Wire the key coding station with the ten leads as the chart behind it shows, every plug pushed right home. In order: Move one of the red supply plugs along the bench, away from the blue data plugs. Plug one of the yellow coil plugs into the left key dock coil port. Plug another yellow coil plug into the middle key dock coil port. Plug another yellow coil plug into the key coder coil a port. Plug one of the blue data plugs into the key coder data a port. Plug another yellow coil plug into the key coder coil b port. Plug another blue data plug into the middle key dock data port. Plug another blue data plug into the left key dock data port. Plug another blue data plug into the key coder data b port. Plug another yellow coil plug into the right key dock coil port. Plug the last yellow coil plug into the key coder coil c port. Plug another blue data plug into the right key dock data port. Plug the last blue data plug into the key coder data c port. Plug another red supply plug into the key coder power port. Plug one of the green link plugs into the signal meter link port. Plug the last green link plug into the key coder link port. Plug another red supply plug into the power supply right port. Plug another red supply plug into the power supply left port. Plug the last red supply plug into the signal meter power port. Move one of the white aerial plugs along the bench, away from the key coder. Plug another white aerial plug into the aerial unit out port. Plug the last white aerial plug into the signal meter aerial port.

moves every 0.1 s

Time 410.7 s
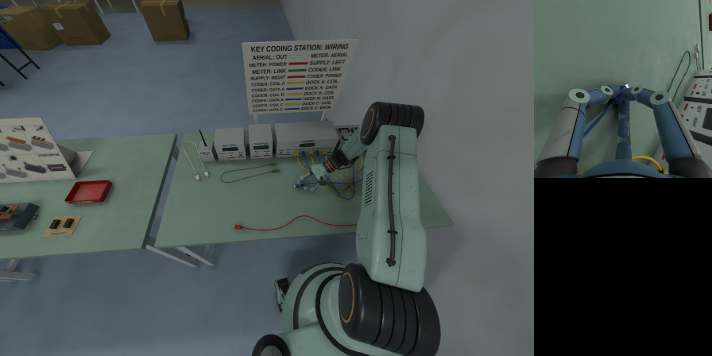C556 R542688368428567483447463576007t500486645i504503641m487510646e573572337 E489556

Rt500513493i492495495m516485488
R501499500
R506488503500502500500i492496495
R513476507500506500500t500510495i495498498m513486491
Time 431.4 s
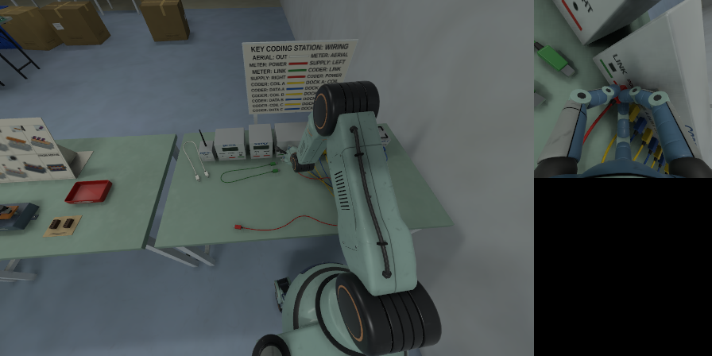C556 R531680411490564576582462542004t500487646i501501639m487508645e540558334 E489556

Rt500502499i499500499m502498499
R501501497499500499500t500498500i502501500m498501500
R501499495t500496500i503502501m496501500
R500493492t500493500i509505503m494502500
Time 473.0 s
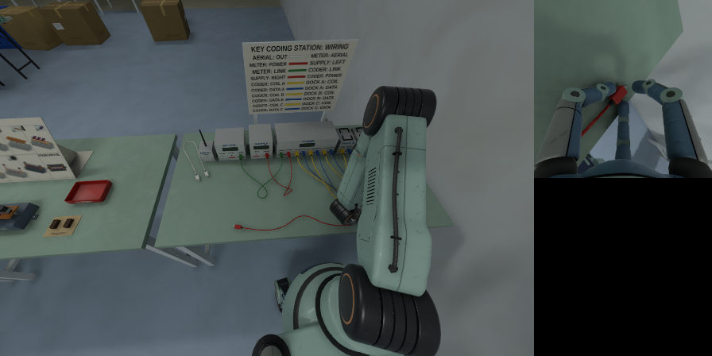C556 R615687319574567507541463417029t500480646i520512647m481513646e569561334 E489556

Rm499499500
R500502499t500496501
Rt500503502i494497500m503496501
Rt500500501i496497498m502497499
Rt500507497i488493494m511492495
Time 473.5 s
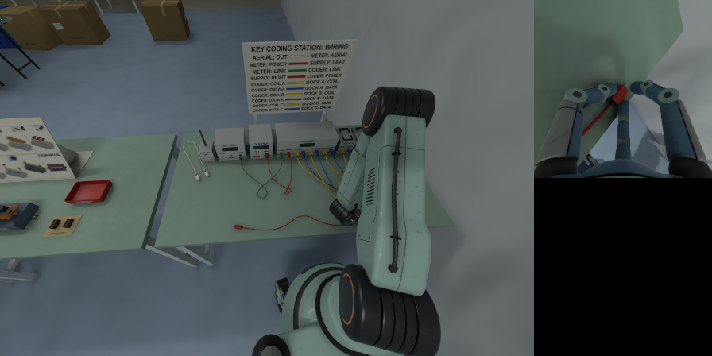C556 R614687319574567507541463417022t500482646i517510647m483511647e569561334 E489556

Rt500513494i481489490m518488490
R500501500t500515493i482490490m518489489
R500501500t500509497i494497498m508492496
Rt500506497i501500501m506492496
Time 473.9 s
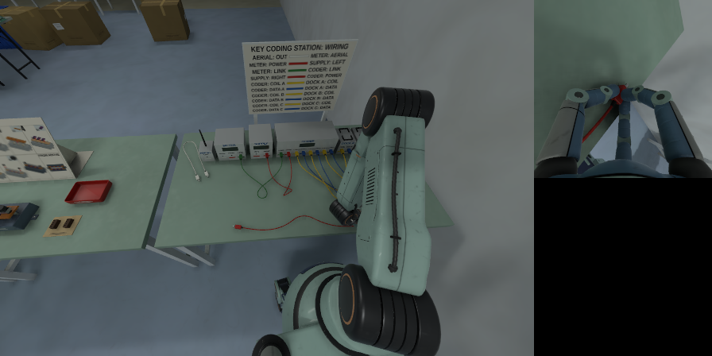C556 R614688319574567507541463417007t500485645i504503640m489510645e569561334 E489556

Rt500507496i500499500m508490494
Rt500509496i498498499m511488492
Rt500507497i499499500m509489494
Rm508489494
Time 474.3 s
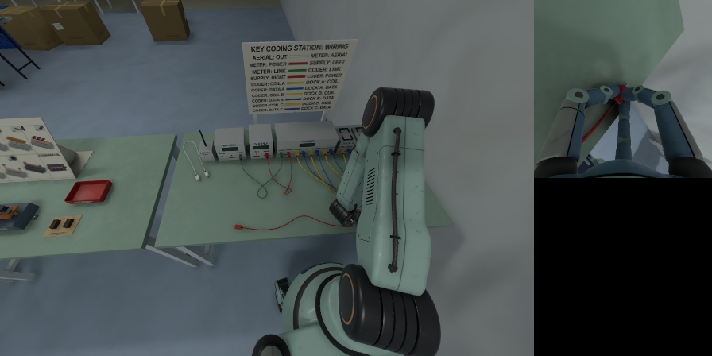C556 R614688318574567507541463417008t500485645i505503641m488510645e569561334 E489556

R499499501t500510496i496498498m511487492
R492490504500499500500t500511494i495497496m513485490
R482480508500497500500t500510495i497498498m511487492
R469476515500493499500t500508496i501500501m508488494
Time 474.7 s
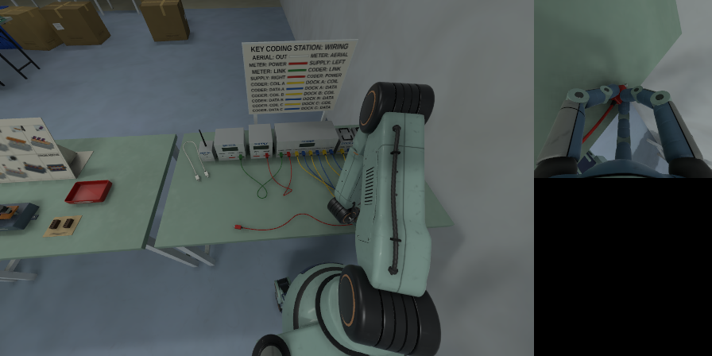C556 R612685320574567508542463417006t500485645i503502640m488509645e564557333 E489556

R458475523500488499500
R452478527500485499500t500509495i499500500m510486492
R451482529500484499500t500511495i497498498m512485491
R451486530500484499500t500513493i495497496m513484489
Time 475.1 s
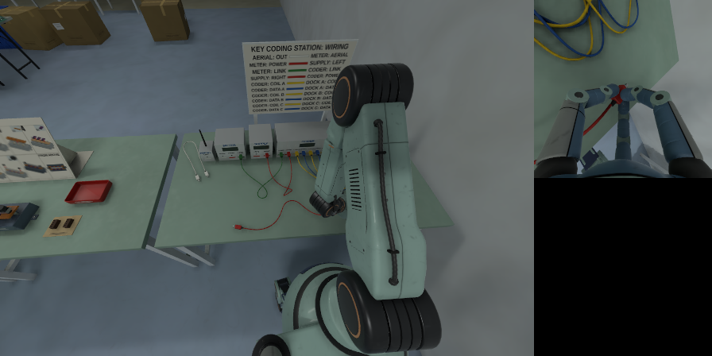C556 R591674332572565524558462428007t500485645i504502640m488508645e544547328 E489556

R451489530500484500500
R450490531501482500500i496498498m513484489
R450491531501481499500i498499499
R450493531501481499500
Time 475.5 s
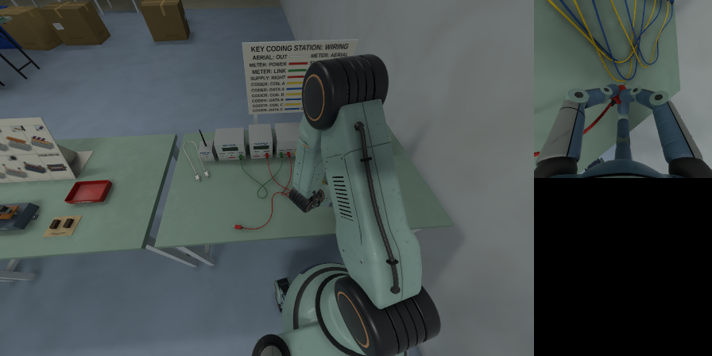C556 R569669346564564542575461446006t500485645i502501639m487508645e529542322 E489556

R451495531501481499500
R451497531501479499500
R451499531501479500500m513483488
R450500532501479500500
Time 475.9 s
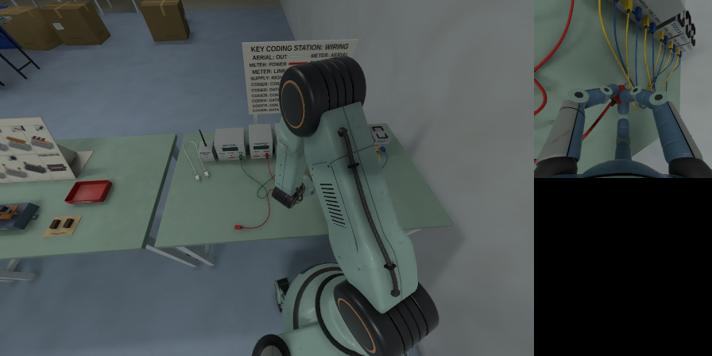C556 R547668361549563560587461470006t500485645i502501639m487508645e521542318 E489556

R451501531501480500500i499500500
R451503532501480500500
R452504531501480500500
R452505532501481500500
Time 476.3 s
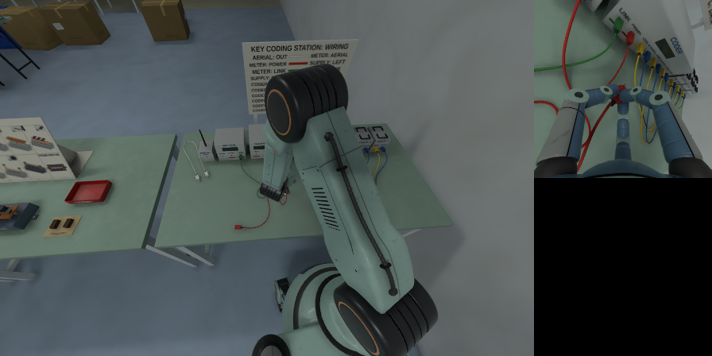C556 R525669375530562572592460496006t500485645i502501639m487508645e515545318 E489556

R452506532501482500500t499514493i500500501m513482488
R453508532501483500500
R453510533501483501500
R455512534501483501500
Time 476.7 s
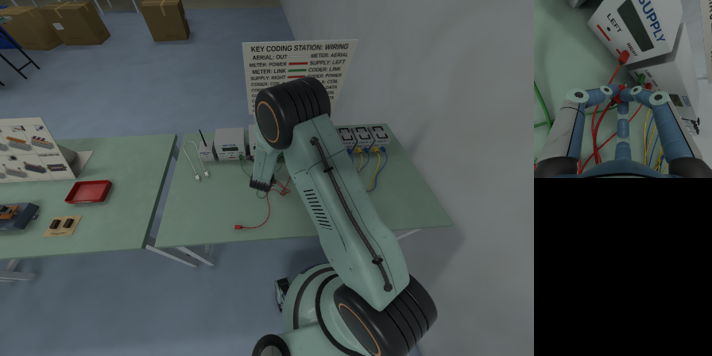C556 R506672388514561578590459516006t500485645i503502640m487508645e511551320 E489556

R459515534501485501500
R471517528501490501500
R483516520500494500500
R493510510
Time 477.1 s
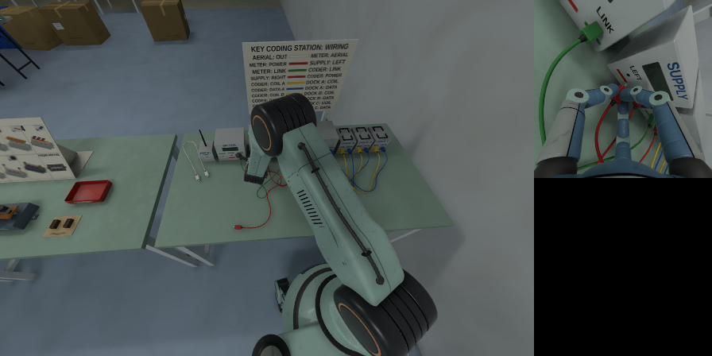C556 R489679401499560580586459532006t500485645i503502641m487507645e509561324 E489556

R499503503
Rt499511494i503502501m511484490
Rt499509496i506503503m509487493
Rt499510495m509487492
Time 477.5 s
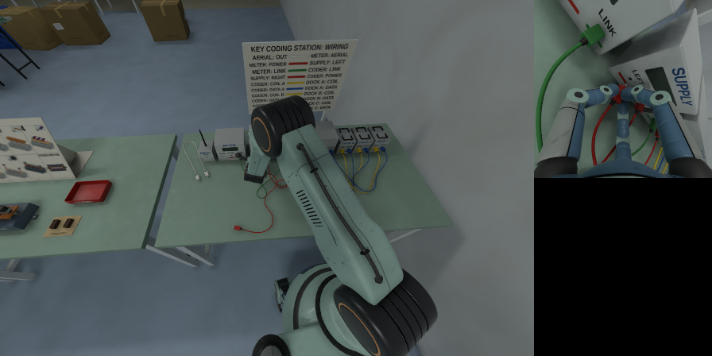C556 R488680402498560580585460533007t500485645i504502641m487507645e509562325 E489556

Rt500506497i502501501m506493496
R501500501
R501500505500500501500
R500501509
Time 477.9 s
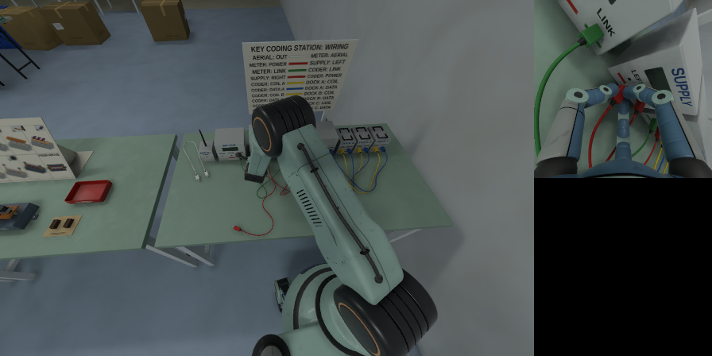C556 R489680403497560580586460533010t500484645i508504643m488508645e509562325 E489556

R500501508500499501500
R501501505
R501501503
R500501502
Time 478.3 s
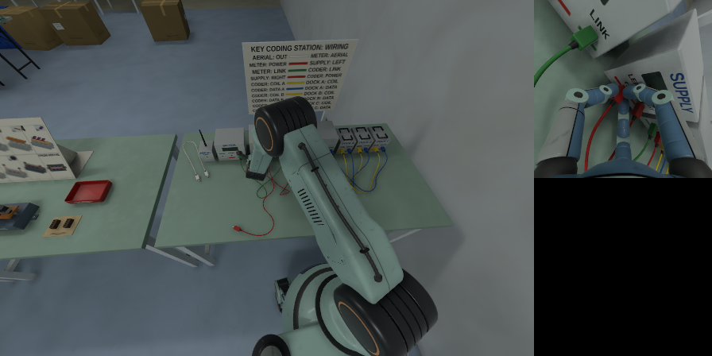C556 R489680406496560580586461534010t500484645i508504643m488508645e510563326 E489556

R500501503
R500500504
hold
R500500502t500508497i498499499m507491495
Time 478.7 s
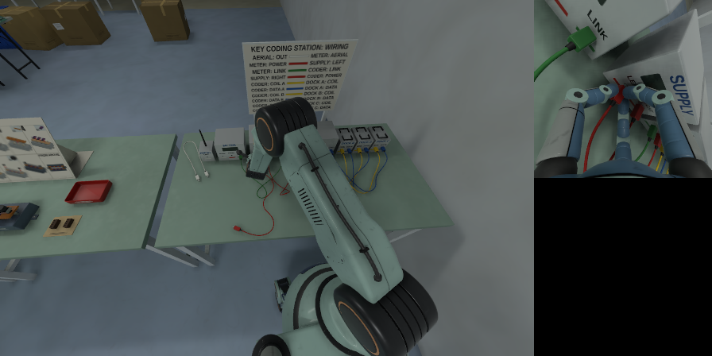C556 R489680407496560580586461534010t500484645i508504643m487508645e510563327 E489556

Rt500509496i496498497m508489494
Rt500511495i494497496m510488492
Rt499514493i491495494m514485489
R500500503501501500500t499522487i485491488m523481481
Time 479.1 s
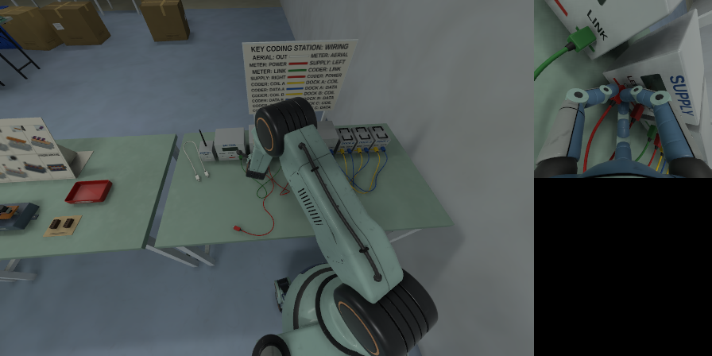C556 R489680407496561580586461534006t500484645i503502639m488508645e510563327 E489556

R500500505t499524485i485491487m525479478
R500500506501500500500t499524485i486492488
R500501506t499523486i487492490
R500501507501500500500t499523486i488493491
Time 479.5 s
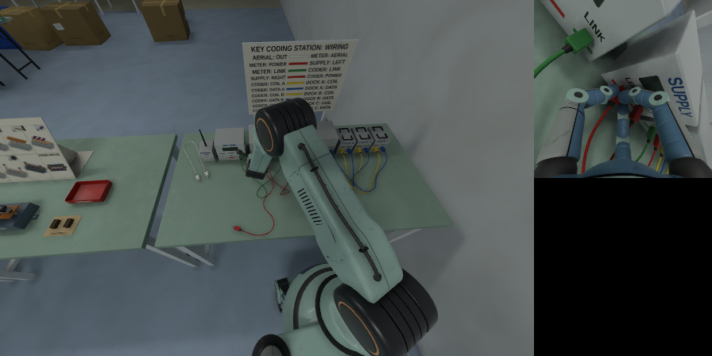C556 R488680408496560580586461533004t500485645i500500637m487507645e510564327 E489556

R500500508
R500500509
R500501509t499524485i489493492m526479477
hold
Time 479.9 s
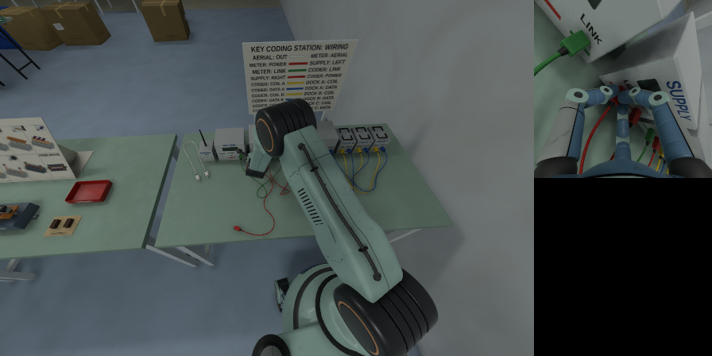C556 R488680410496559580586461533004t500485645i500500637m487507645e511564328 E489556

hold
R500501502
R501501498t499524485i490494493
R501501498
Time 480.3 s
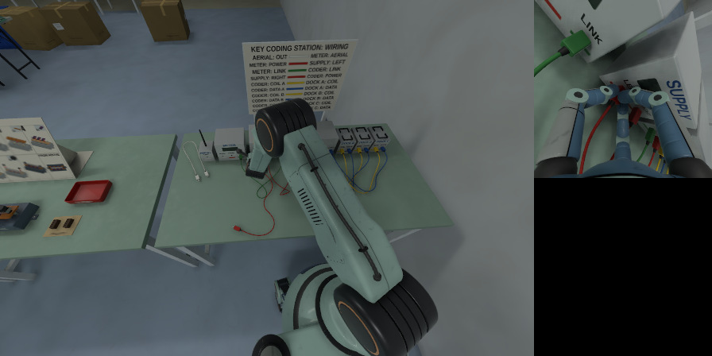C556 R488680409496559581586460533004t500485645i501500638m487507645e510564327 E489556

hold
hold
R501501499t500513493i495496496m514488490
R501501498t500499500i499500500m500499500
Rt500498500i502501500m498501500
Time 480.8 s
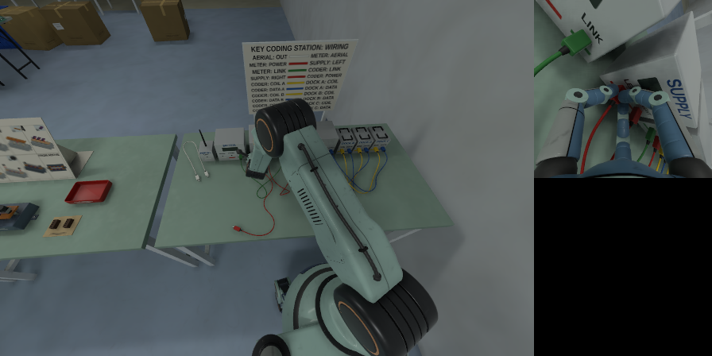C556 R488680408496559581586460533006t500484645i501500638m487508645e510564327 E489556

Rt500496500i503502501m496502500
Ri503502500
hold
Rm499500500
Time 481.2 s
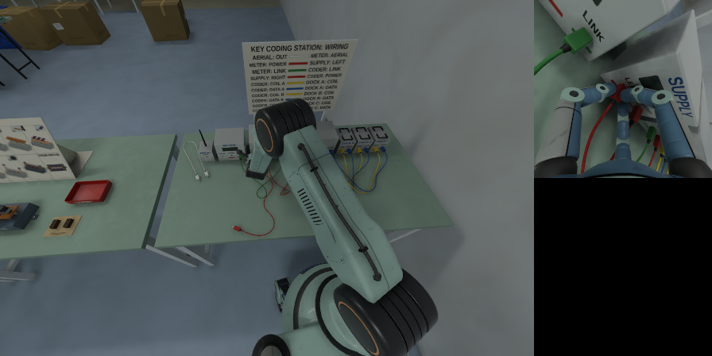C556 R489680408497559581586460533013t500480645i504502638m484510645e510564327 E489556

Ri508505504m498501501
R500499499t500499501i511507506m498501501
R500498497t500498501i512507506m497502501
R499497490500499500500t500498501i509505504
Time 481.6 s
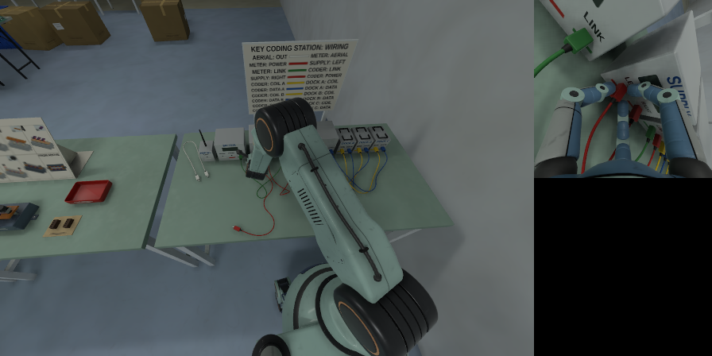C556 R489679407496559581586460533024t500479646i515509644m481511646e510564327 E489556

R499497480499498500500t500498501
R497496468499494500500i503502502
R495494456499487500500i502501501
R493494448499482499500
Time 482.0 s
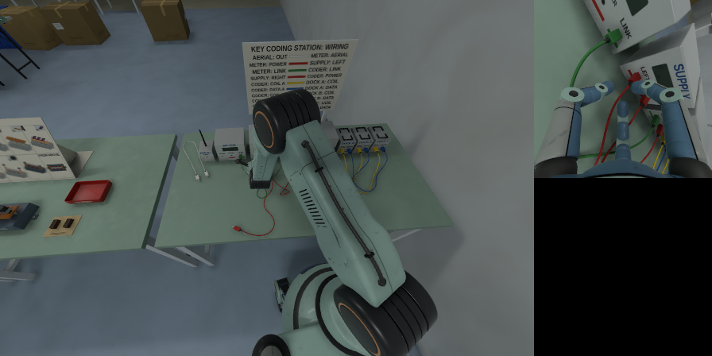C556 R487677391486560579580461545029t500477647i519511646m480511646e510557323 E489556

R492494447499480499500
R491495446498478500500
R491497447498477500500
R491499447498476499500
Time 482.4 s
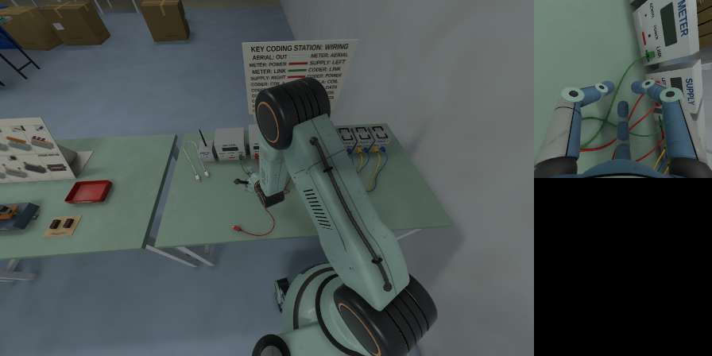C556 R483675370465562570564461566029t500477647i520511646m480511646e512550320 E489556

R491500447498474499500
R491501447499474499500
R491503446499474499500
R490505447499475499500
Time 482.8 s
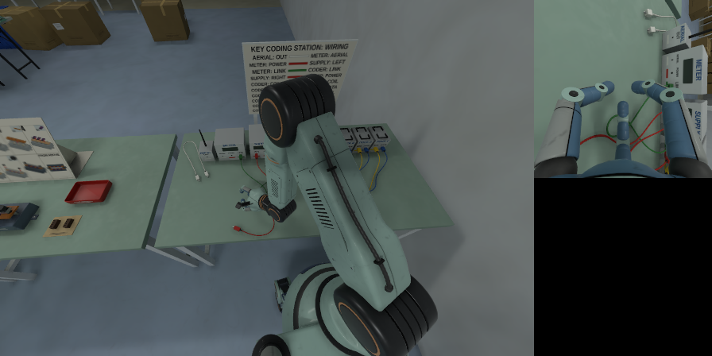C556 R477676343441564549530461587029t500477647i520511646m480511646e513549320 E489556

R490507448499476499500
R490510448499477499500
R491512448499478499500
R492512454499481499500
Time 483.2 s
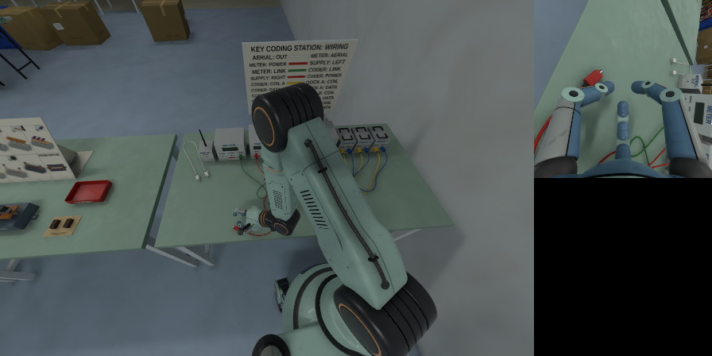C556 R473680320430566527500462592029t500477647i520511646m480511646e510553321 E489556

R494512467499486499500
R496509481500492499500
R498504493500497500500
hold
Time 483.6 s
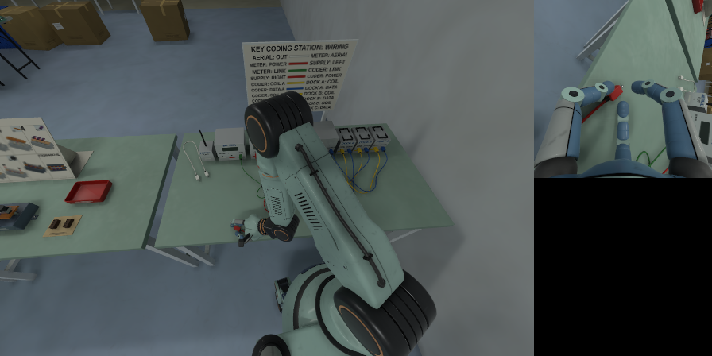C556 R471683313428566520491462592029t500477647i520511646m480511646e506557321 E489556

hold
R499501501499499499500
R498503502499498499500
R499507502
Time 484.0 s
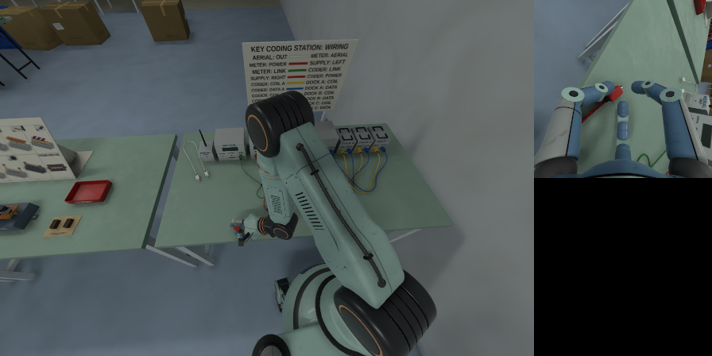C556 R471684314428567518489463592029t500477647i520511646m480511646e507557321 E489556

R500511501
R500511500
R500509500
R500506500
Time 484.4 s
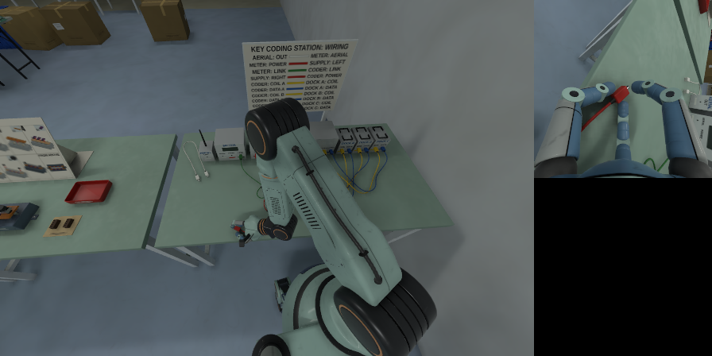C556 R471687314428567518489463592028t500479646i520511646m481512646e506562323 E489556

hold
Rt500497501
Rt500496502m498499501
Rt500502502i495497500m503496501
Rt500500501i497498499m501498500
Rt500506497i489494495m510493495
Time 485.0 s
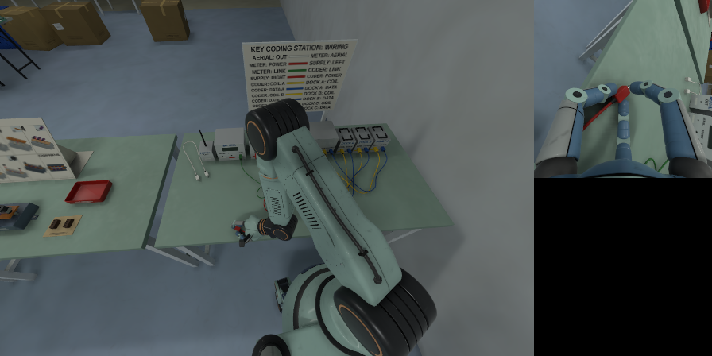C556 R471688314428567518489463592022t500483646i517510646m484511646e506562324 E489556

Rt500512494i482490490m517489490
Rt500514494i482490490m518488490
Rt500508497i494496497m508492495
R500501500t500505498i500500501m505492496
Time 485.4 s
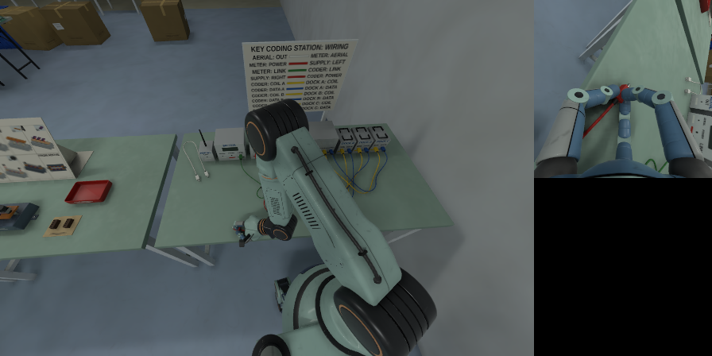C556 R471688314428567518489463592008t500486644i505503640m489510645e506563324 E489556

Rt500507497i499499500m508490494
Ri498498500m509489494
Rt500509496i496497498m511487492
Rt500510495i494496497m513486491
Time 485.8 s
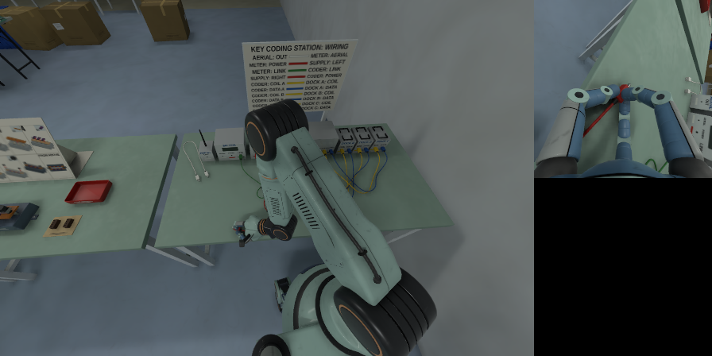C556 R471688314428567518489463592008t500486644i505503641m488510645e506563324 E489556

Rt500511495i494496496m514486490
R499498500
R500495500t500511494m514486490
R500493500t500509495i497498498m511487492
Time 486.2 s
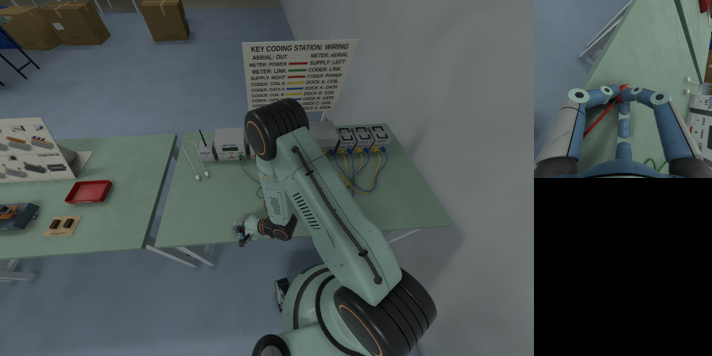C556 R471687314428567518489463592006t500486645i504502640m488510645e506562323 E489556

R500492500t500507497i501501501m507488494
R500495500
R500498500
Rt500508496
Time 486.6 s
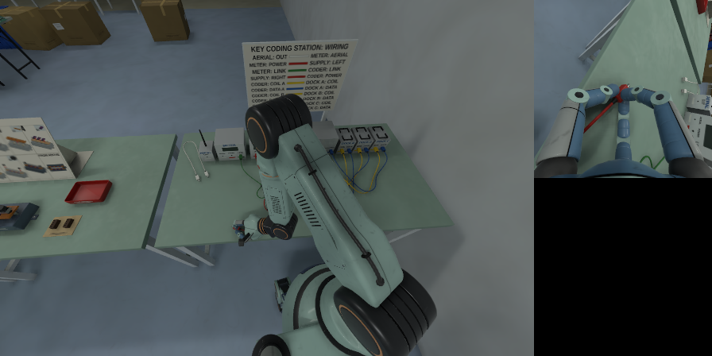C556 R471685314428567518489463592008t500485645i504503641m487509645e506559322 E489556

Rt500506497i501501501m505491496
R500498501t500505498i503502502m503492497
R502488506500503500500
R503478515500506500500
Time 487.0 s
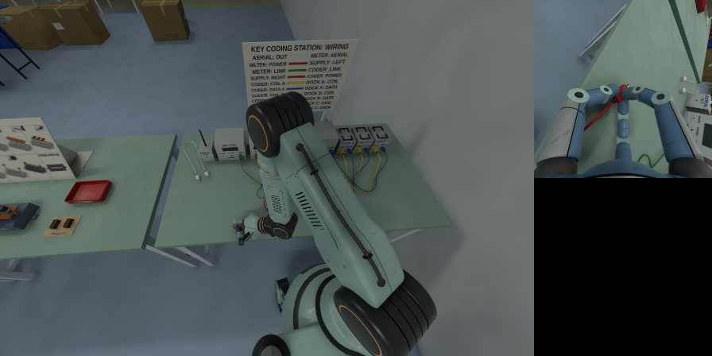C556 R471684314428567519490463592010t500485645i506504642m487509645e508556321 E489556

R498478532500513501500
R492483548501521501500
R488488556501525501500t500506497i499499499m505492496
R486493558501527502500t500507496i497498498m507491495
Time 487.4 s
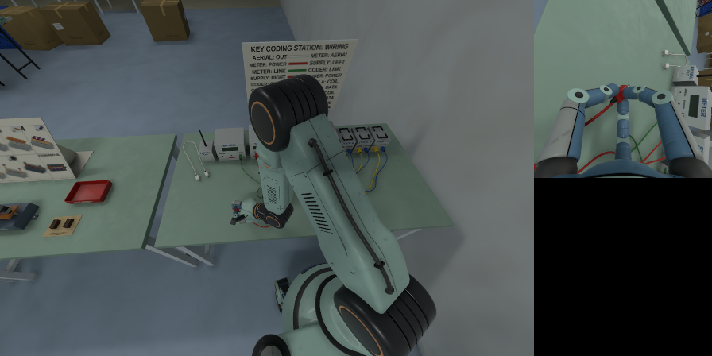C556 R469675334435566538516463591011t500484645i507504643m486508645e509547316 E489556

R485496559502529502500t500509496i496497497m509490494
R485498559502531501500t500510495i495497496m510488493
R485499559502532501500t500511494i494497496m512487491
R485500559502531500500t500512493i494497496m514486490
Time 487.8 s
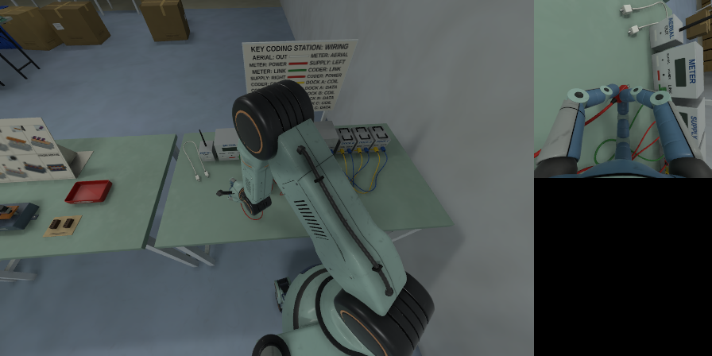C556 R463674361457563564555462574006t500485645i502501639m486508645e502549312 E489556

R485501559502529500500i496498498
R485502559502528500500t500512494
R485505559502526500500i497498499
R486509556502523500500
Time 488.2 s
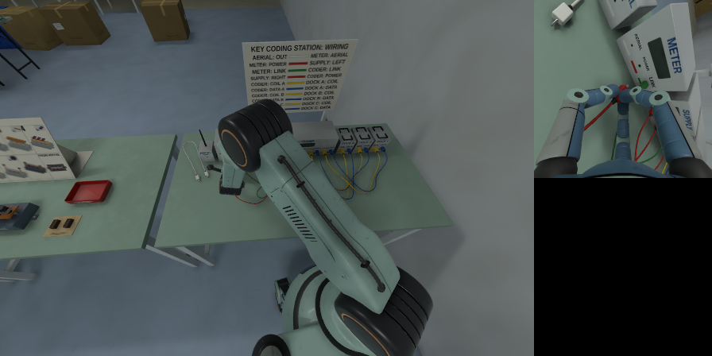C556 R458675387486562578580461545006t500485645i502501639m487508645e495558314 E489556

R491513542502515500500
R495514527501507500500
R498509513
hold
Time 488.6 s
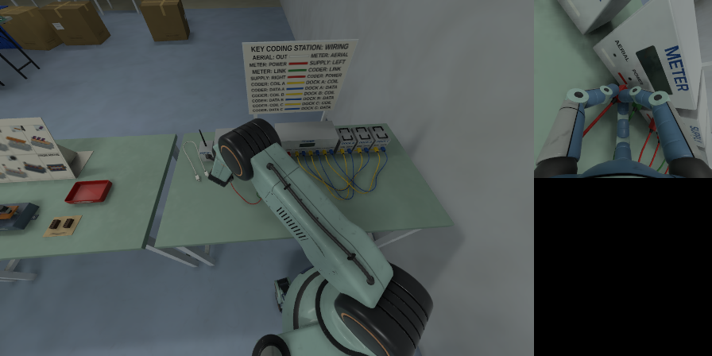C556 R456680400498561579586460533005t500485645i502501639m487508645e492570317 E489556

Rt500511495i501500500m510488493
Rt500509496i503502502m507490495
hold
Ri502501501m508490494
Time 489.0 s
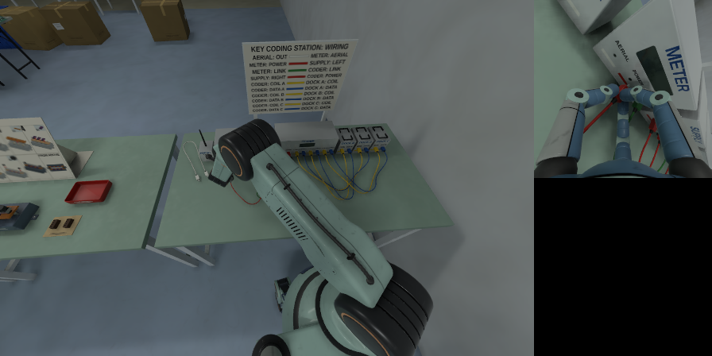C556 R455680400497560580586460533007t500485645i504502640m486508645e492570317 E489556

R501501502503495500500t500506497i503502501m505492496
R501501505506489499500t500505498i504502502m504493497
R500501504505490499500i503502502
R499501503502495500500
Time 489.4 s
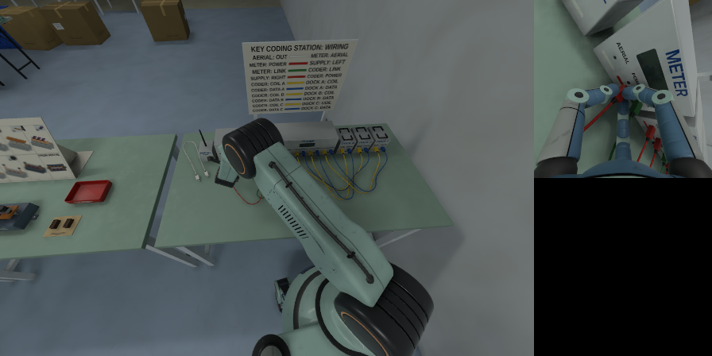C556 R456680402490556582582457539010t500485645i507504642m486509646e494571319 E489556

R500501502
R501501502
R501501503
R500501505
